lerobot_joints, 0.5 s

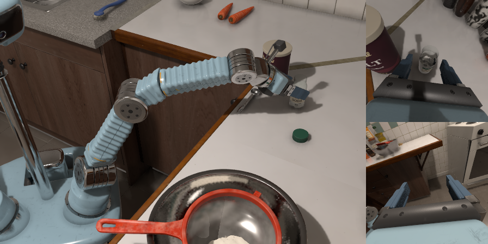R joints 0 -38 -18 119 42 60 106, 336 -280 936, 73 64 -26, 64 -76 -10, 94. L joints 16 8 -59 52 153 -57 34, 160 828 968, -18 80 -58, 98 22 0, 71. Torso joints 244. Camera 1061 351 1681, -76 12 -64, 20 98 -5
{"right_j1.pos": 0.0, "right_j2.pos": -37.8, "right_j3.pos": -17.8, "right_j4.pos": 119.3, "right_j5.pos": 41.9, "right_j6.pos": 59.9, "right_j7.pos": 106.1, "right_grip.pos": 100, "left_j1.pos": 16.3, "left_j2.pos": 8.0, "left_j3.pos": -59.4, "left_j4.pos": 52.2, "left_j5.pos": 153.1, "left_j6.pos": -56.8, "left_j7.pos": 34.1, "left_grip.pos": 76, "t1.pos": 243.8}

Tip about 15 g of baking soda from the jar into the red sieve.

{"right_j1.pos": 0.0, "right_j2.pos": -37.8, "right_j3.pos": -17.8, "right_j4.pos": 119.4, "right_j5.pos": 41.9, "right_j6.pos": 59.9, "right_j7.pos": 106.1, "right_grip.pos": 100, "left_j1.pos": 32.0, "left_j2.pos": 12.1, "left_j3.pos": -50.4, "left_j4.pos": 49.0, "left_j5.pos": 160.7, "left_j6.pos": -53.8, "left_j7.pos": 30.4, "left_grip.pos": 76, "t1.pos": 244.1}
